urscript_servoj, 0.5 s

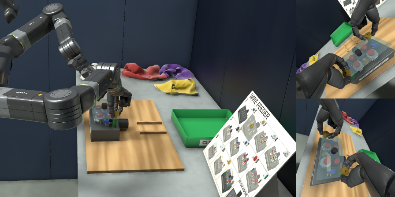R joints 109 38 -91 103 93 -56 9, 513 -46 121, 0 0 -100, 53 85 0, 20, tips 15 30 124, 24 63 125, 7 65 125, -10 41 60, -21 41 54. L joints 132 41 -113 130 71 -69 87, 444 114 121, -1 0 -100, -99 10 1, 20, tips 17 -29 124, 24 -63 125, 5 -64 125, -10 -40 62, -21 -40 55. Torso joints 185. Base. Camera 340 -1445 762, 19 91 -38, 98 -18 8
servoj([1.8997, 0.6570, -1.5962, 1.7900, 1.6267, -0.9813, 0.1527]) # right
rq_move(203) # right
set_thumb([0.015, 0.030, 0.124]) # right
set_index([0.024, 0.063, 0.125]) # right
set_middle([0.007, 0.065, 0.125]) # right
set_ring([-0.010, 0.041, 0.060]) # right
set_little([-0.021, 0.041, 0.054]) # right
servoj([2.3090, 0.7225, -1.9750, 2.2681, 1.2367, -1.2065, 1.5215]) # left
rq_move(203) # left
set_thumb([0.017, -0.029, 0.124]) # left
set_index([0.024, -0.063, 0.125]) # left
set_middle([0.005, -0.064, 0.125]) # left
set_ring([-0.010, -0.040, 0.062]) # left
set_little([-0.021, -0.040, 0.055]) # left
set_torso([0.185])
set_base([0.000, 0.000, 0.0000])

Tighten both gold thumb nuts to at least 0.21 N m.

servoj([1.9683, 0.5576, -1.6475, 1.9424, 1.1758, -1.2916, 1.2349]) # right
rq_move(243) # right
set_thumb([0.018, 0.048, 0.119]) # right
set_index([0.022, 0.053, 0.122]) # right
set_middle([0.006, 0.056, 0.122]) # right
set_ring([-0.010, 0.042, 0.056]) # right
set_little([-0.021, 0.042, 0.051]) # right
servoj([2.2156, 0.9170, -1.9323, 2.1224, 1.6665, -0.8190, 0.2748]) # left
rq_move(242) # left
set_thumb([0.015, -0.047, 0.119]) # left
set_index([0.023, -0.056, 0.122]) # left
set_middle([0.005, -0.055, 0.122]) # left
set_ring([-0.010, -0.041, 0.057]) # left
set_little([-0.021, -0.041, 0.052]) # left
